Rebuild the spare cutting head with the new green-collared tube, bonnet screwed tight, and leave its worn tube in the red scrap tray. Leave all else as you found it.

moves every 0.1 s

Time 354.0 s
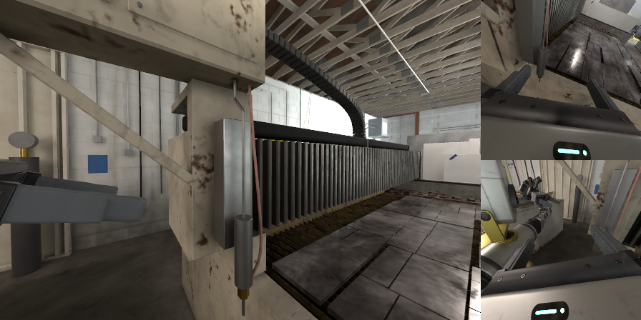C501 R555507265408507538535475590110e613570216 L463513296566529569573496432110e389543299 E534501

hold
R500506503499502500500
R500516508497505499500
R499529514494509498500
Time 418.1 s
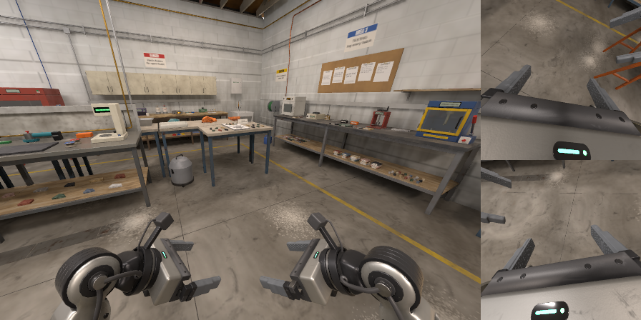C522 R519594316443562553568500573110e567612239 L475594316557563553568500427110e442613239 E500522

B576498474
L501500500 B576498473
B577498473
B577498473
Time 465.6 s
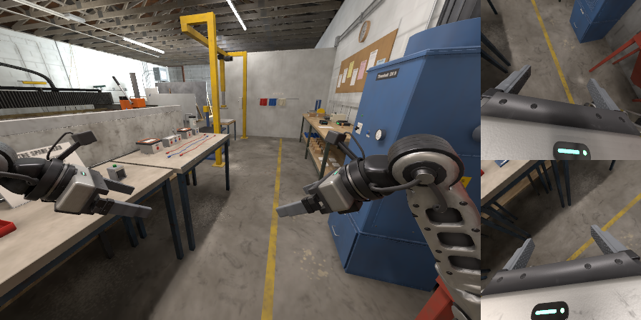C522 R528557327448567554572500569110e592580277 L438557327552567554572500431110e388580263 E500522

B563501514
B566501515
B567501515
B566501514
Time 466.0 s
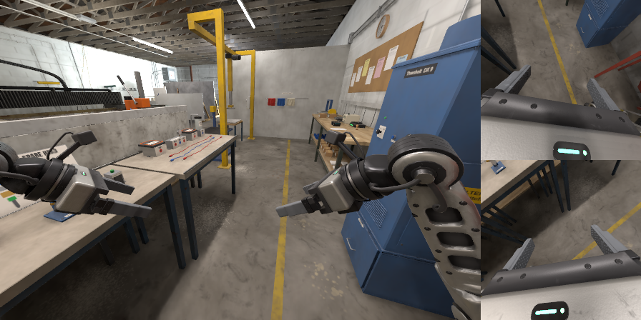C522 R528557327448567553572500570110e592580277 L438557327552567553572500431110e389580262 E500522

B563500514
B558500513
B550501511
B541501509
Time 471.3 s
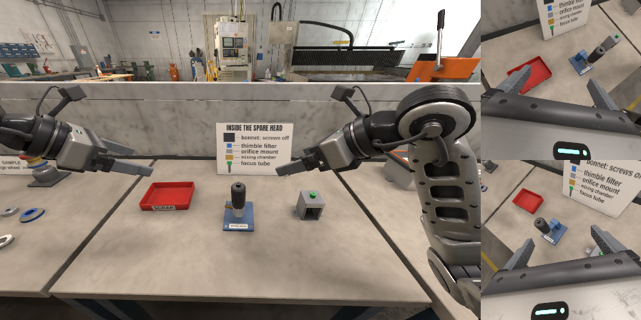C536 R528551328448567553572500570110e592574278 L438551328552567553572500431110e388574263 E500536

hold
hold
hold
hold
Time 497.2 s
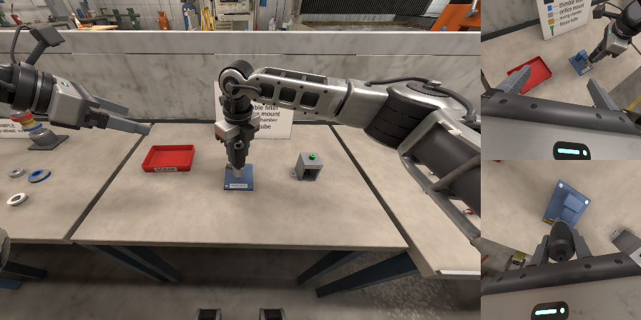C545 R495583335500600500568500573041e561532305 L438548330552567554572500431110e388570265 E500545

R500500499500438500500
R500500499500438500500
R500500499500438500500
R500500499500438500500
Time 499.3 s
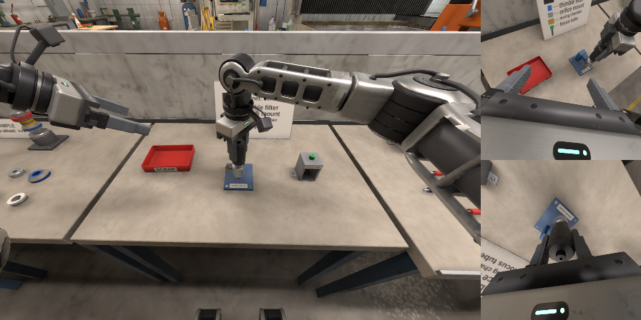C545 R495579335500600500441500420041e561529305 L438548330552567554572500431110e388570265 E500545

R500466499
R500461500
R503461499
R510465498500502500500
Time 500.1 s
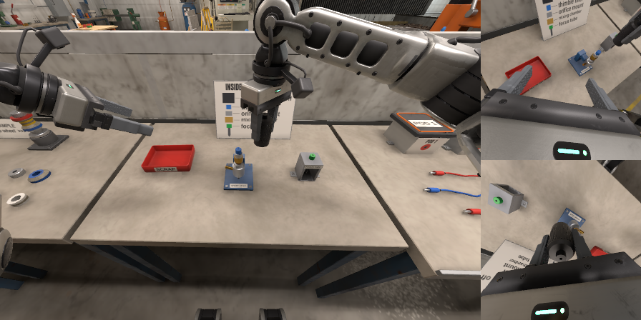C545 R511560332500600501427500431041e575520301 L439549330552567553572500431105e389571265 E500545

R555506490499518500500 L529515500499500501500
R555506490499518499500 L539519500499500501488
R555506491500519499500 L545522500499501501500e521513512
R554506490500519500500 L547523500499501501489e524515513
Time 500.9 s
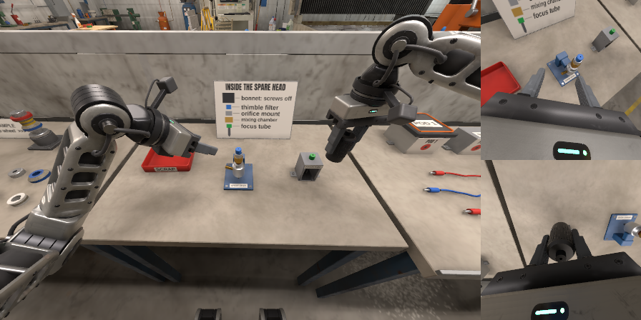C545 R560566323499600500402499482041e611526277 L477568330550570551571500430052e406581273 E500545

R555506490500519499500 L541521500e527510507
R555506490500519499500 L533517500
R553506490500518499500 L523512500499500500500
R551505491500517500500 L514507500
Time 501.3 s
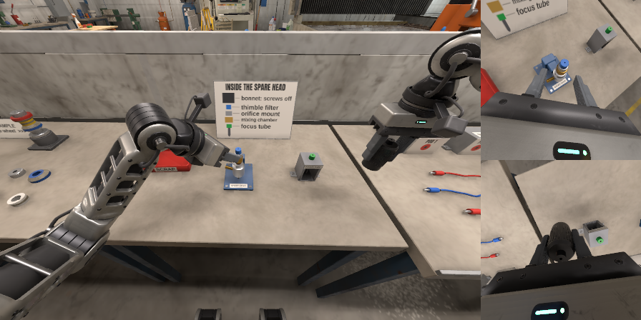C545 R583569319500600500400500510041e620528261 L490574330550571550571500430052e416584276 E500545

R541504493500514500500 L506503500
R529503495500510500500 L501501500500500500497
R518501497500506499500
R511500498500503499500
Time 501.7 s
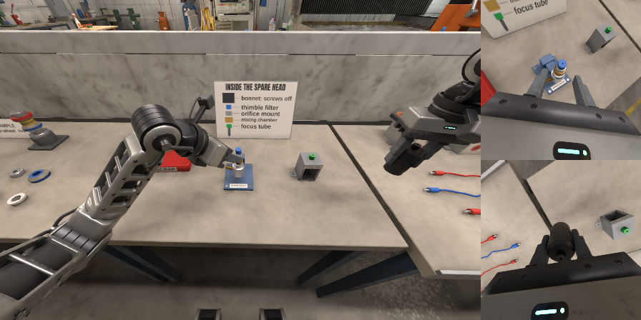C545 R594571317500600500403500523041e624529253 L491575330550571550571500430049e417584276 E500545

R505499499500502500500
hold
R500499500500500500500
hold
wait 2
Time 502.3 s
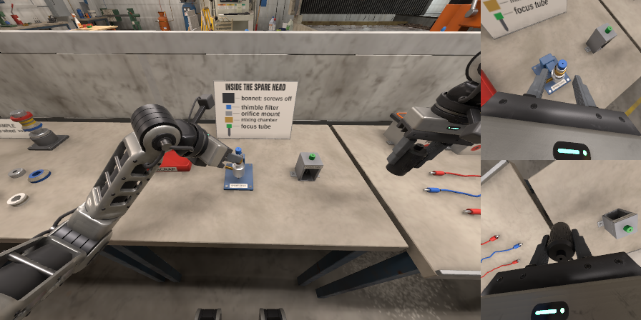C545 R596571317500600500403500524041e624529252 L491575330550571550571500430049e417584276 E500545

L504505504
L507510508
L510514510
L510514510
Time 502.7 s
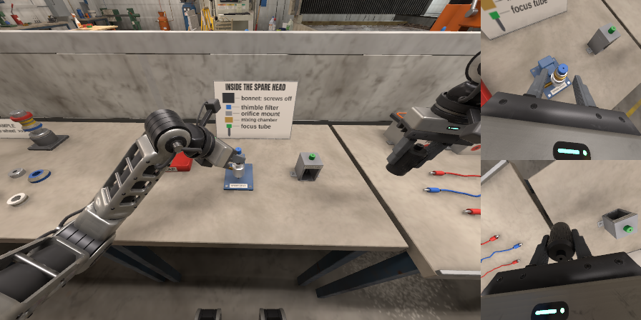C545 R596571317500600500403500524041e624529252 L494579334550571550571500430049e418585276 E500545

L509512508
L507510506
L504506504
hold
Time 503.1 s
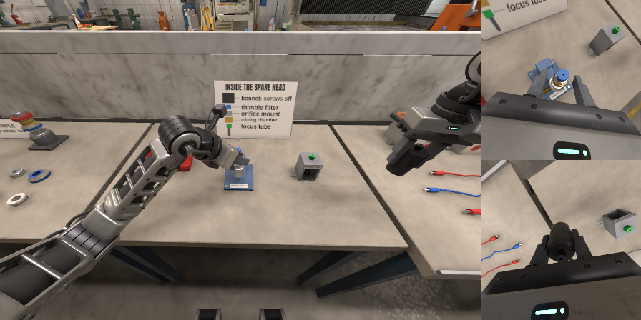C545 R596571317500600500403500524041e624529252 L497583336550571550571500430049e420586276 E500545

L500500500
L499500500500500500460
L499500500500500500460
L500500500500500500460
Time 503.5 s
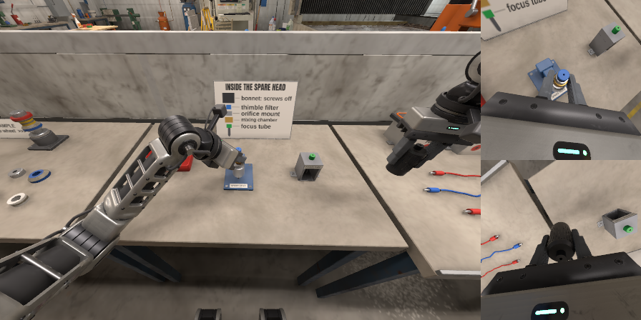C545 R596571317500600500403500524041e624529252 L497583336550571550571500430025e420586276 E500545

L500500500500500500490
L500500500500500500490
L500500500500500500490
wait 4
L499490499
L496483498
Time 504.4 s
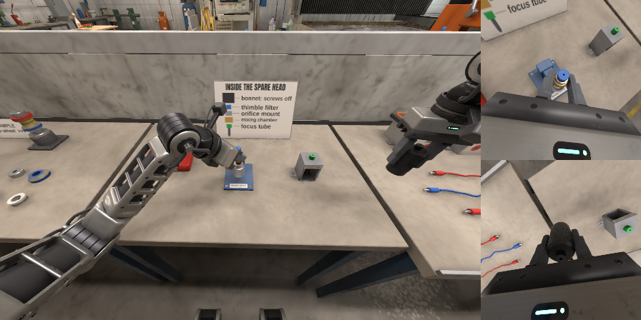C545 R596571317500600500403500524041e624529252 L496580336550571550571500430025e420585276 E500545

L486486493
L474496488
L463506482e469506473
L457512479e463506463
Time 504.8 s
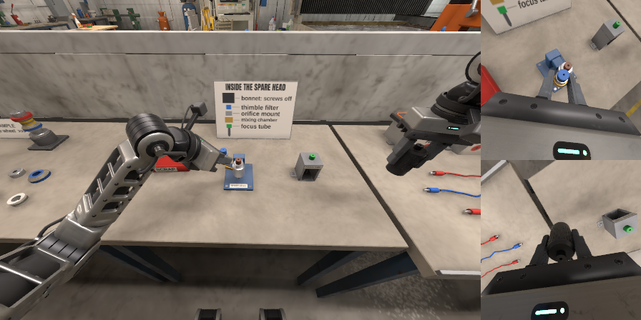C545 R596571317500600500403500524041e624529252 L484580330550571550571500430025e412585272 E500545

L456516478e459503457
L458519480e460499455
L468527484
L478534490
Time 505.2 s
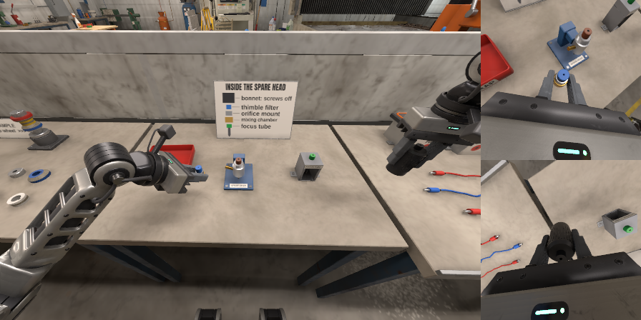C545 R596571317500600500403500524041e624529252 L469590322550571550571500429025e397586253 E500545

L489539495
L495540498
L499535499
L500528500
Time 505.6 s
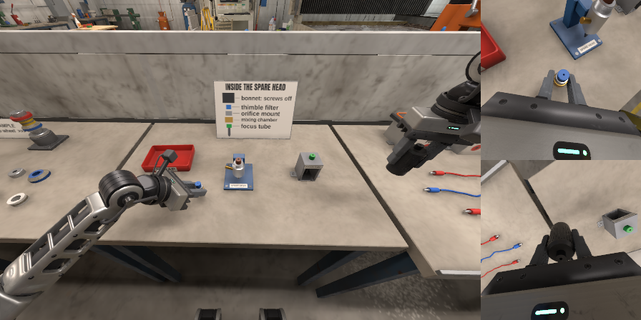C545 R596571317500600500403500524041e624529252 L467605322550571550571500430025e394587242 E500545

L500520500
L500514499
L500507499
L500502500500500500521
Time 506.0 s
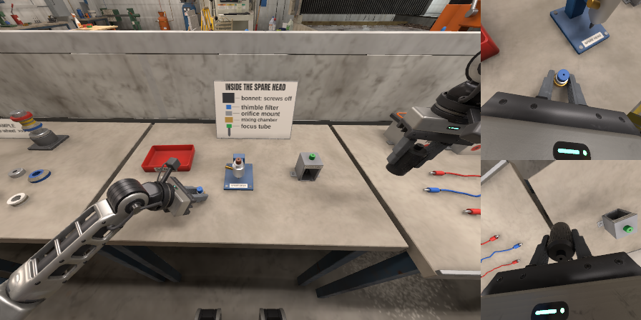C545 R596571317500600500403500524041e624529252 L467610322550571550571500430025e395588239 E500545

hold
hold
hold
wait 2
L500490499
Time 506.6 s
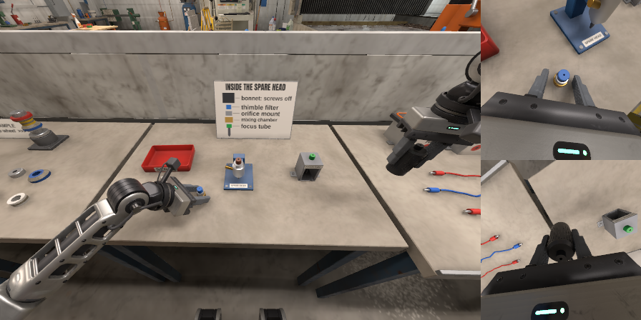C545 R596571317500600500403500524041e624529252 L467610321550571550571500430046e395588239 E500545

L499478498
L497465498
L498457498
L505454500
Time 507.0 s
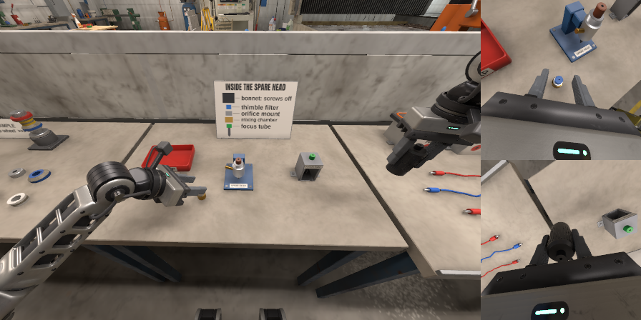C545 R596571317500600500403500524041e624529252 L466595321550571550571500430046e393586244 E500545

L515455504500500500497
L528463509
L537472514
L541481517
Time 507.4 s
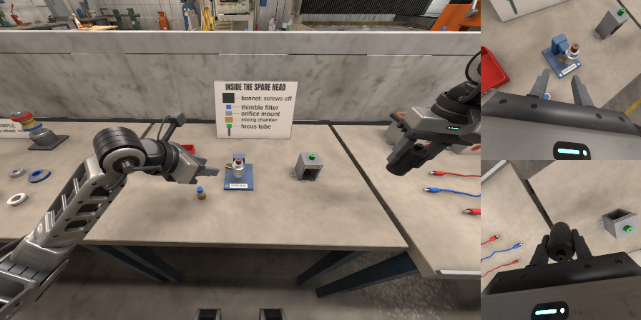C545 R596571317500600500403500524041e624529252 L479580325550571550571500430043e402585263 E500545

L540487517
L534496515
L526504514
L519511513
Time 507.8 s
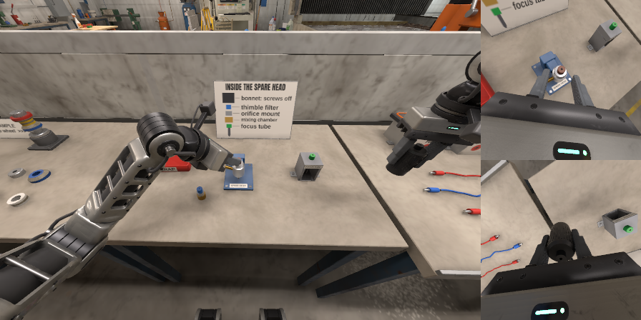C545 R596571317500600500403500524041e624529252 L491579331549571550571500430043e415585275 E500545

L514514512e513506499
L511515510e510506497
L508514508e506505498
L505508505
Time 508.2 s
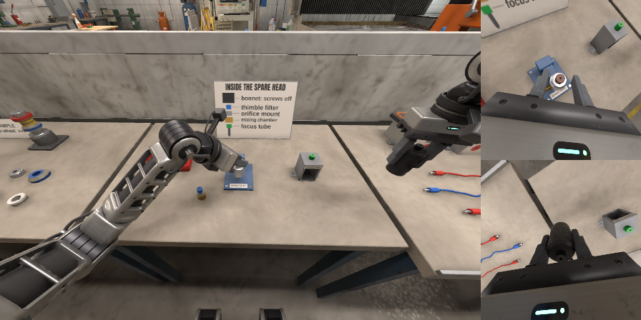C545 R596571317500600500403500524041e624529252 L496585336550571550571500430043e420587274 E500545

hold
hold
L499500499501500500460
L499501500500500500460
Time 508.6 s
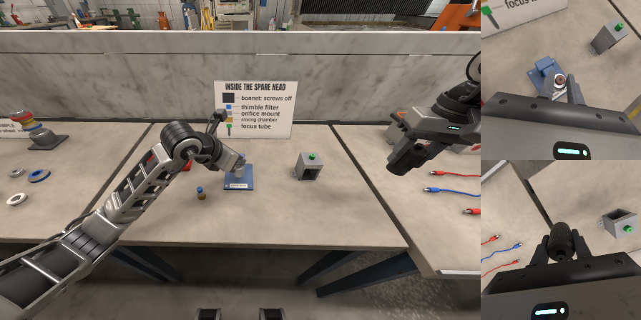C545 R596570317500600500403500524041e624529252 L497585336550571550571500430023e420587274 E500545

L500501500500500500477
hold
hold
hold
L500490500
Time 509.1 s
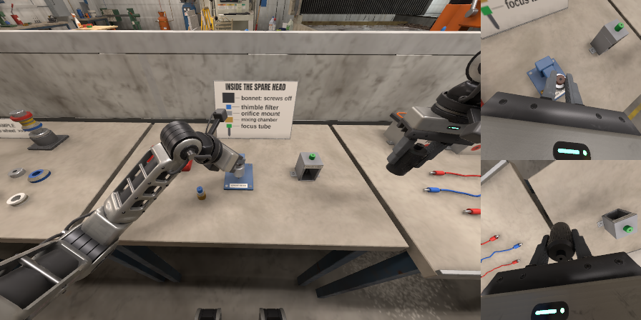C545 R596570317500600500403500524041e624529252 L497585336550571550571500430017e420587274 E500545

L500478500
L500468500
L500465500
L500463500
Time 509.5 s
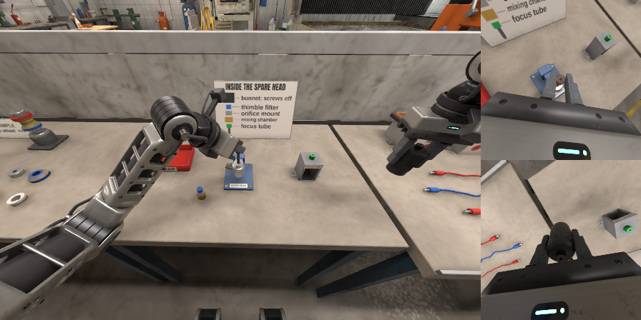C545 R596570317500600500403500524041e624529252 L497572336550571550571500430017e422582281 E500545

L499464500
L496468502499501501500
L491474504498503503500
L481487508497506507500e487476513
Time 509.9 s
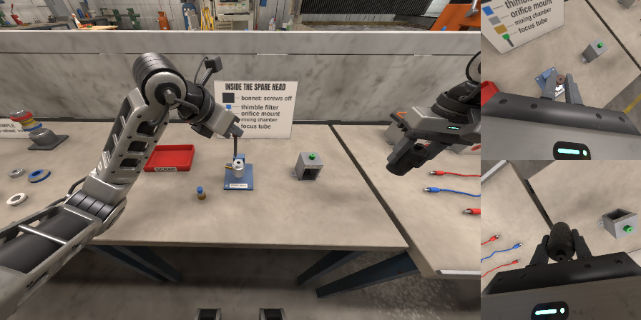C545 R596570317500600500403500524041e624529252 L495561337549572548570500428017e424574289 E500545

L471500512495508511500e477475509
L466507514493510513500e477475507
L465509515493510514500e476472506
L464509515493510514500e474468505
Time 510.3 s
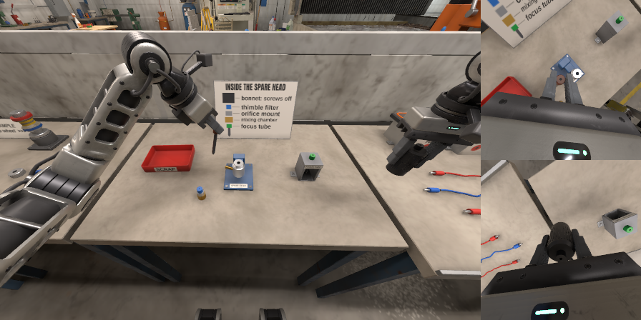C545 R596571317500600500403500524041e624529252 L480563343539586533557506418017e414563292 E500545

L463510515493510514500e478469504
L464510515494510514500e484471504
L464510514494510514500e489474504
L465510514493510514500e493475504
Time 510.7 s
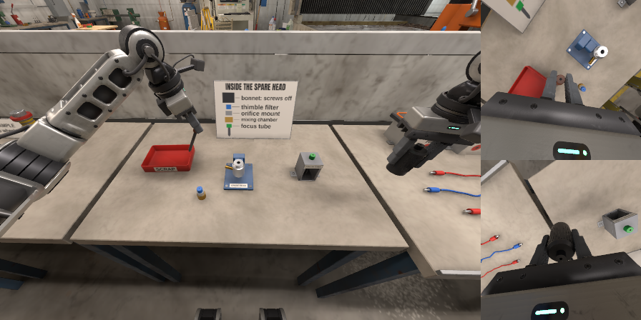C545 R596570317500600500403500524041e624529252 L464567349524595519543508410017e406550294 E500545

L465512514493510514500e497476505
L466515514494510515500e498477504
L466519514494510514500e501483504
L464525515494510514500
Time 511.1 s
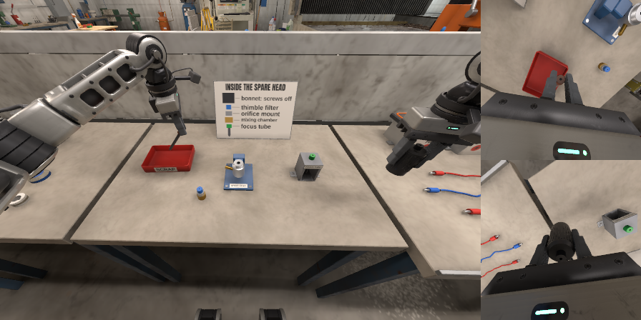C545 R596571317500600500403500524041e624529252 L450575356506600507527505404017e406542295 E500545

L463531516494510513500
L465534515494509512500
L471533513495508511500
R500499500 L479526509497506508500
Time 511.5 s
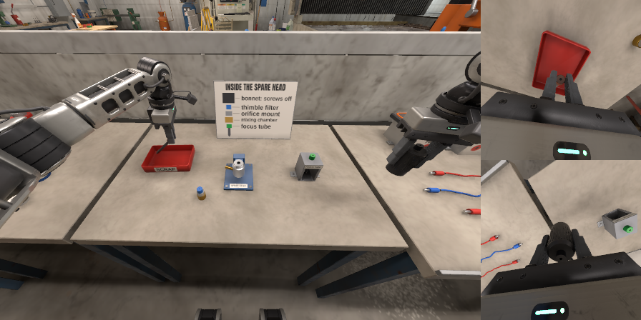C545 R596571317500600500403500524041e624529252 L436589362490599499514501401017e410542297 E500545

L487517506498504505500
L493508502
L498502500500500501500
L500500500
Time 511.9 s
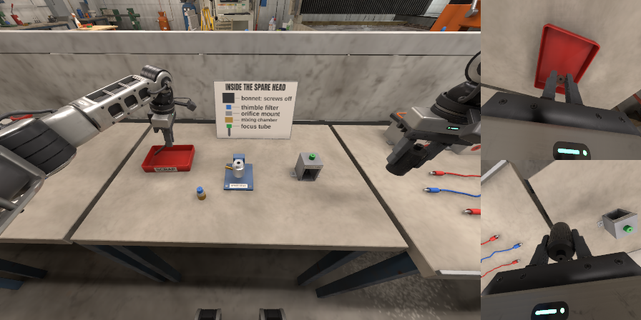C545 R596571317500600500403500524041e624529252 L433592363486599498512500401017e411543298 E500545

hold
L501501500500500500507
L501506500
L500513500
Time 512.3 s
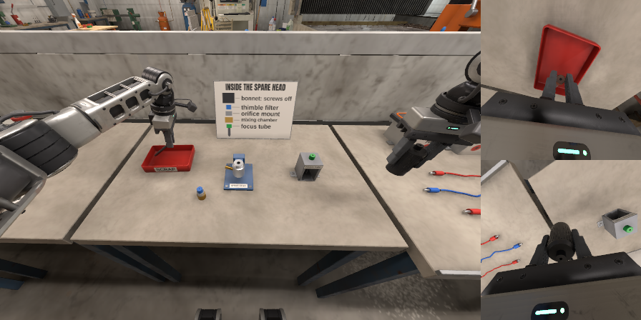C545 R596571317500600500403500524041e624529252 L433594363486599498512500401017e411543298 E500545

L500517500
L500518500
L500518500
L500518499
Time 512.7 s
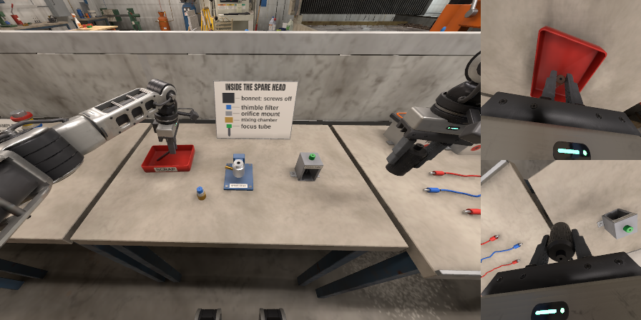C545 R596571317500600500403500524041e624529252 L434602363486599498512500401018e412547298 E500545

L500518499
L499518500
L499516500
L500514500
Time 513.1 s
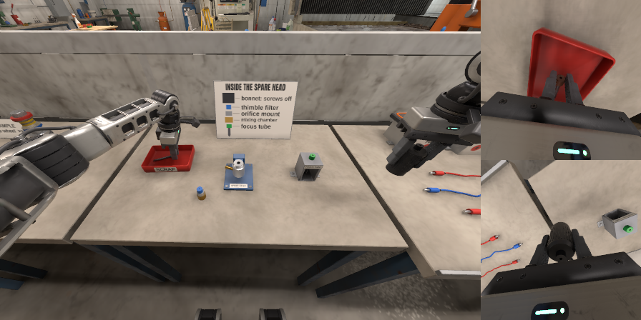C545 R596571317500600500403500524041e624529252 L433609363486599498513500401018e413549297 E500545

hold
L500503500500500500522
hold
hold
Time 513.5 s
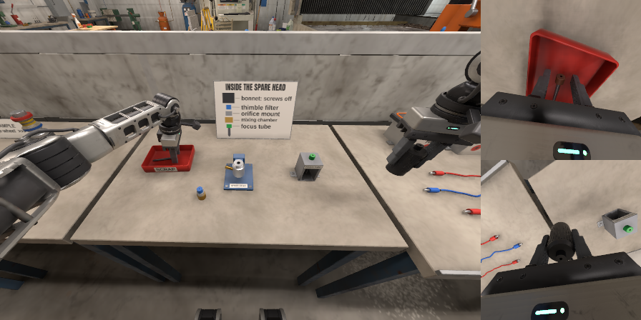C545 R596571317500600500403500524041e624529252 L433610363486599498513500401040e414550297 E500545

hold
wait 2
L500488500
L500474499
L503459498
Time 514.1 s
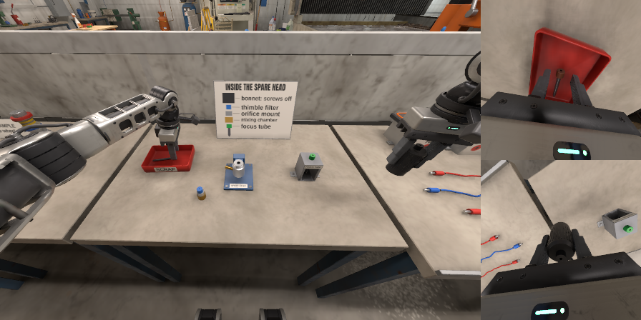C545 R596571317500600500403500524041e624529252 L434603362486599498512500401040e412548297 E500545

L508453495500500499500
L520458490502497494500
L532468483505493488500
L541476478506491485500
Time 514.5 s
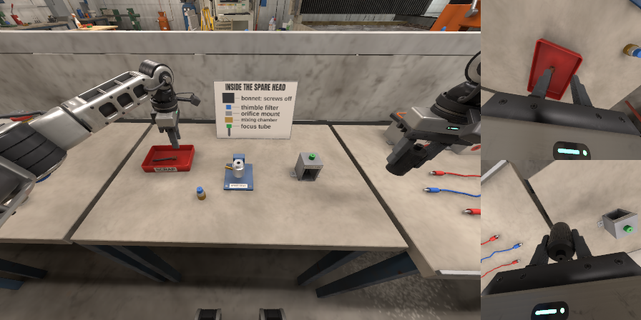C545 R596571317500600500403500524041e624529252 L444586357498600503519503402040e408543296 E500545

L546480476506491484500
L550482476506491484500e493513493
L550483476506490483500
L551485479506490483500
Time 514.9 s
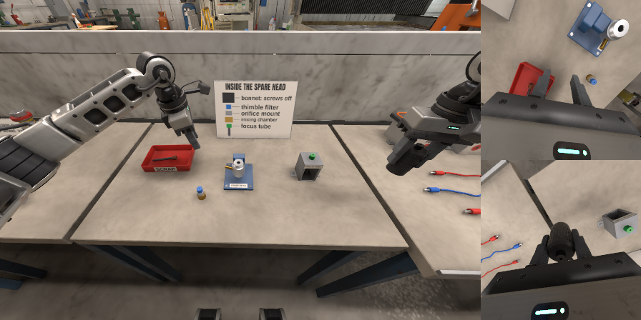C545 R596570317500600500403500524041e624529252 L465578347520597514534506406040e404548293 E500545

L551487482506491484500
L554490484506492485500
L556493486505493487500
L557496489505493488500
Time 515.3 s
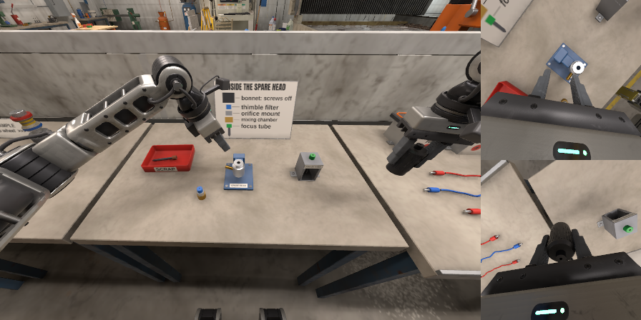C545 R596570317500600500403500524041e624529252 L488574341537590525545506411040e408552294 E500545

L558499492505493488500
L558501495505493488500
L558502496505494488500
L558504498504494489500
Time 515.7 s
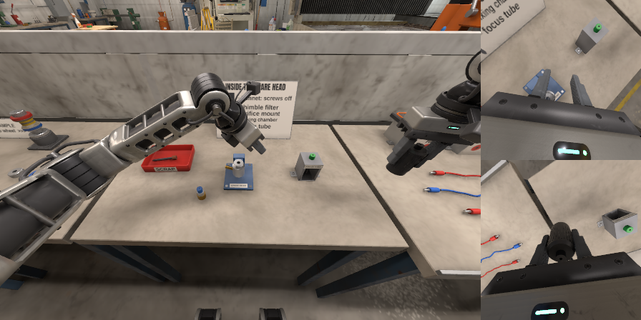C545 R596570317500600500403500524041e624529252 L513575338548580535555503416040e421558297 E500545

L557506499504495490500
L557508500503496493500
L555509501502497495503
L552510503502497496500
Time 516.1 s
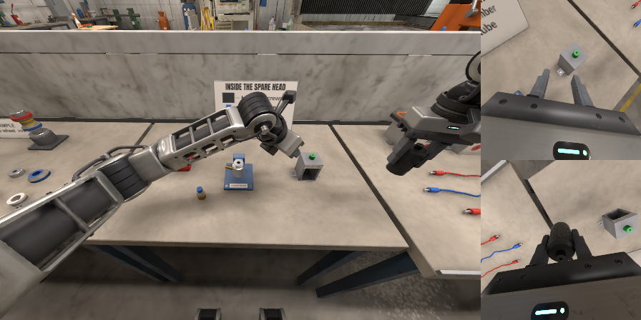C545 R596570317500600500403500524041e624529252 L537578339554574541560501420043e439561299 E500545

L547510503502498496500
L535508502502498497500
L522506502
L509503502
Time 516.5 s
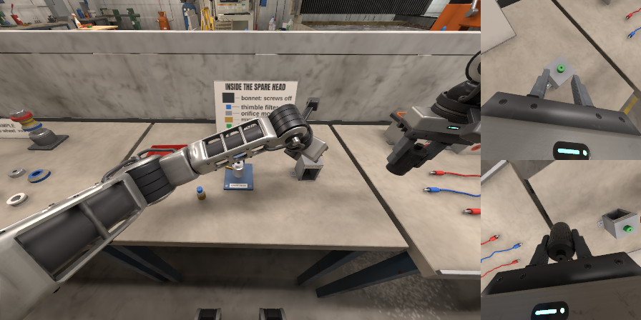C545 R596570317500600500403500524041e624529252 L550581339555571543562500421043e452562297 E500545

L502501501
hold
L500500500500500499500
hold
hold
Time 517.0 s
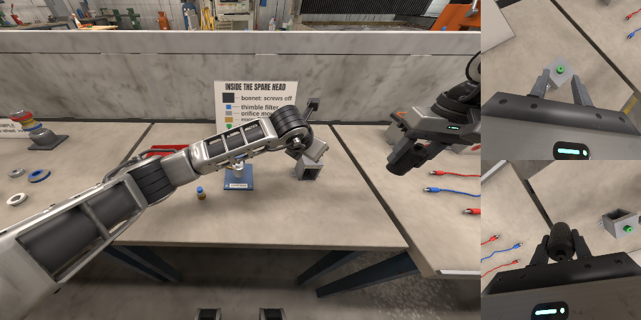C545 R596570317500600500403500524041e624529252 L550581340556571543562500421043e453562297 E500545

L504505503
L508511507
L511514509
L511514509501500500500
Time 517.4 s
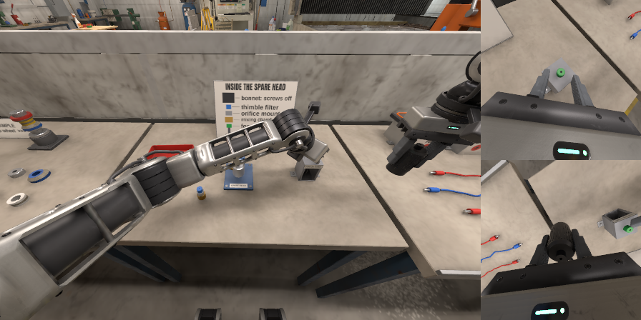C545 R596570317500600500403500524041e624529252 L553584342556571543562499421043e456562297 E500545

L510512508
L508510506
L505506503
hold
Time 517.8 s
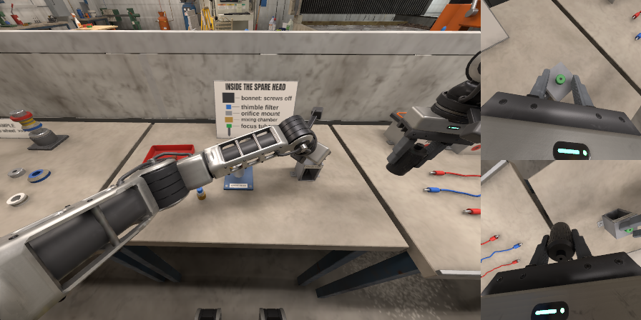C545 R596570317500600500403500524041e624529252 L557590345556570544562500421043e459562296 E500545

hold
L500499500500500500460
L500500500500500501460
L500500500500500500460
